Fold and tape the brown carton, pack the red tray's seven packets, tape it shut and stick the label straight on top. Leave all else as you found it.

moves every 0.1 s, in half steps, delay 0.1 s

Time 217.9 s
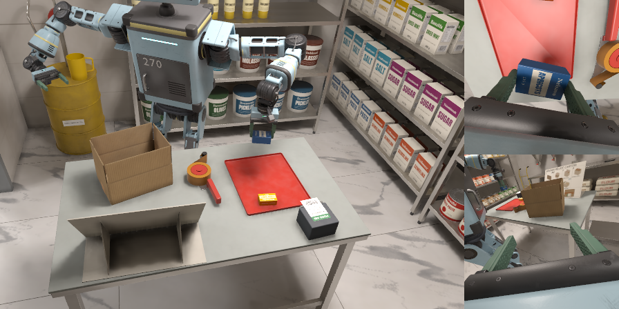C538 R302723649575517437436500424096e301659719 L541721570500600500400500508079e579652636

L401436484500524500500
L392454482500526500500
L386472481502526500500
L380488479502524500500
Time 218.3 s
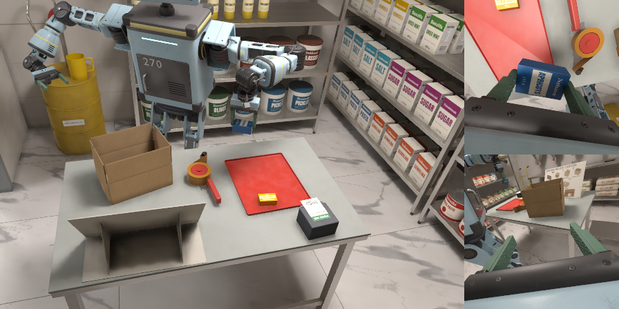C538 R302723649575517437436500424096e301659719 L518711566500600500404500527079e575660618

L376496479500524502500e444546386
L374498478500526502500e432540387
L374498478500526500500e417536389
L373500480500524500500e406532395
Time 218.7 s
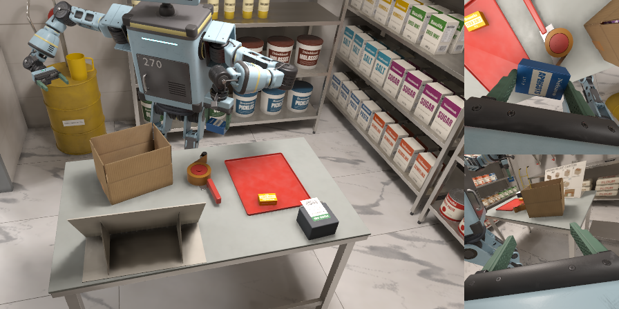C538 R302723649575517437436500424096e301659719 L491710562500600500410500544079e560670593

L373500480500524500500e398526406
L373502480500526500500e393514417
L373500480498526502500e393494429
L373504480500524502500e391492441
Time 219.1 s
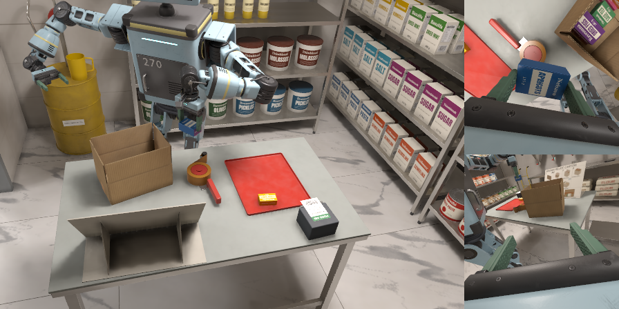C538 R302723649575517437436500424096e301659719 L464710558500600500420500560079e537672574

L375506481500524502500e388486448
L376512479498526500500e388482459
L376518479498526500500e386490468
L376518479500524502500e384498480
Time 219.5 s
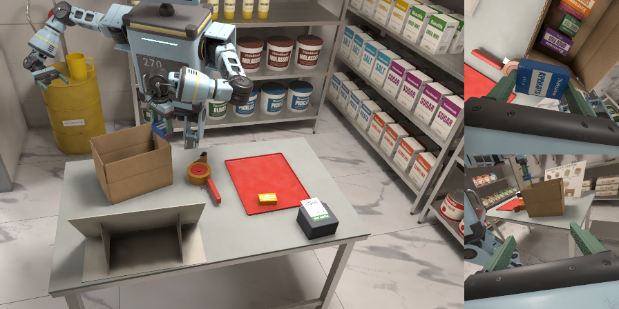C538 R302723649575517437436500424096e301659719 L437713553501600500433501574079e512670565

L380524479500524502500
L393536482500522502500
L414552484500518502500
L447578488500512502500
